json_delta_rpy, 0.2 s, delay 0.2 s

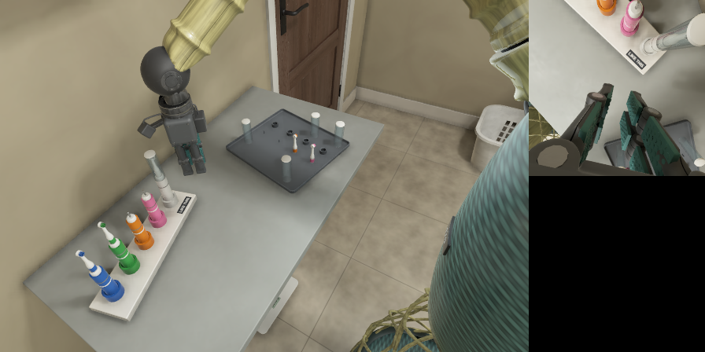R 727 -29 201, 1 1 -100, 59 -81 0, 22. Base. Camera 291 367 724, 37 -59 -72, -88 -46 -7

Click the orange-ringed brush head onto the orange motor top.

{"arm": {"position": {"x": -15.9, "y": -45.8, "z": -9.0}, "rotation": {"roll": 0.2, "pitch": -0.3, "yaw": 4.8}}}
